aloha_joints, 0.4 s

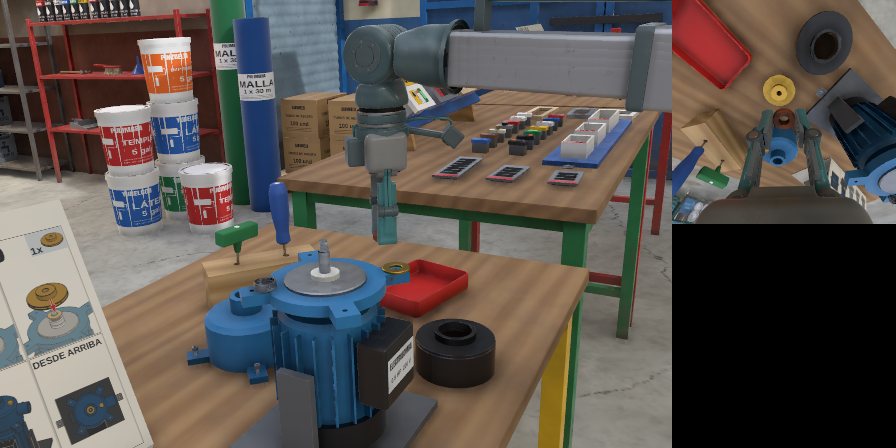R joints 3 93 174 174 0 -93 -41, 856 -42 176, 0 1 -100, -61 79 0, 28. Torso joints 613. Base. Camera 490 680 451, 50 -81 -31, -86 -51 -5
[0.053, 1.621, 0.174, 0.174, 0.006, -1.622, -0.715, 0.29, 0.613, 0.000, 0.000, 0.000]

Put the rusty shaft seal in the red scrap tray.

[0.166, 1.555, 0.186, 0.186, -0.002, -1.555, -0.770, 0.26, 0.613, 0.000, 0.000, 0.000]
